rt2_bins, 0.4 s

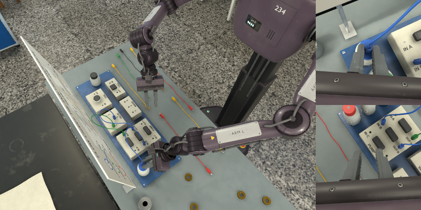R 542 -123 209, 28 47 -83, 86 -51 0, 24. L 702 45 112, 55 -33 -77, -51 -86 -1, 12. Base. Camera 843 300 1046, -33 -41 -85, -79 61 1

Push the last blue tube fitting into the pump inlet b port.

0 129 128 128 128 128 128 199 131 127 134 128 128 128 254 128 128 128
